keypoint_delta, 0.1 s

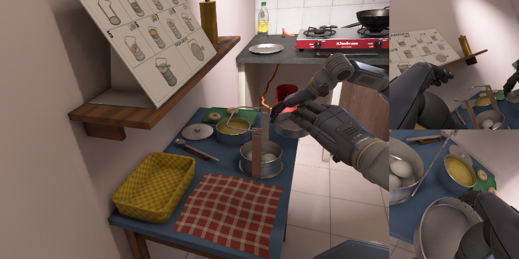R 298 507 857, -1 100 0, -89 -1 46, 96, tips 15 -24 117, 22 118 117, 4 118 119, -13 115 117, -29 110 98. L 231 319 491, -5 64 77, 40 72 -57, 96, tips 15 12 123, 21 -106 124, 4 -106 125, -13 -107 122, -28 -104 102. Base. Camera 590, -5 50 87, 99 10 0

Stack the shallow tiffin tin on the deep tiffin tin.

R500487448500499499500500499t497519506i499484506m501489503r502491503l500500500 L500500500500500500500499500 B500500500
